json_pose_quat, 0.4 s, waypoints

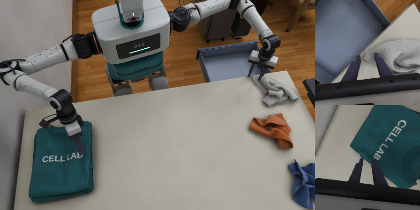R 460 -381 950, 42 -12 -90, -89 -26 -38, 28. L 332 602 820, 5 5 -100, 72 69 7, 47. Base. Camera 830 -144 1871, -44 14 -89, 34 94 -2
{"right": {"position": [0.460, -0.381, 0.950], "rotation": [0.084, -0.767, 0.603, -0.204], "gripper": 0.028}, "left": {"position": [0.332, 0.602, 0.820], "rotation": [0.016, 0.394, 0.918, 0.033], "gripper": 0.047}, "base": [0.000, 0.000, 0.000]}

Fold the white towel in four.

{"left": {"position": [0.333, 0.603, 0.815]}}
